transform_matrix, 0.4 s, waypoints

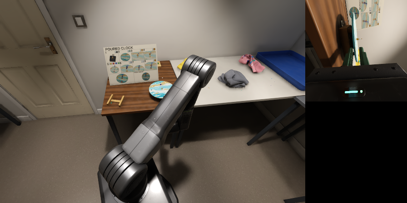R 447 -372 56, 95 -31 -3, 3 -1 100, 17. Base. Camera -96 -36 713, 62 -28 -73, -41 -91 0
matrix: 0.313 0.031 0.949 0.447 0.950 -0.012 -0.312 -0.372 0.002 0.999 -0.033 0.056; gripper: 0.017
base: 0.000 0.000 0.000

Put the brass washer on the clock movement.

matrix: 0.247 0.201 0.948 0.418 0.968 -0.098 -0.232 -0.358 0.046 0.975 -0.219 0.097; gripper: 0.034
